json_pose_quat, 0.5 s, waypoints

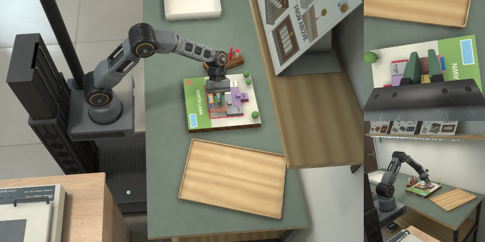R 559 -55 131, 2 -69 -72, -100 -4 1, 17. Base. Camera 378 -943 1485, 1 51 -86, 100 -6 -2
{"arm": {"position": [0.559, -0.055, 0.131], "rotation": [0.261, 0.669, -0.642, 0.267], "gripper": 0.017}, "base": [0.000, 0.000, 0.000]}

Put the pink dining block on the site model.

{"arm": {"position": [0.560, -0.055, 0.124], "rotation": [0.263, 0.664, -0.646, 0.268], "gripper": 0.000}}
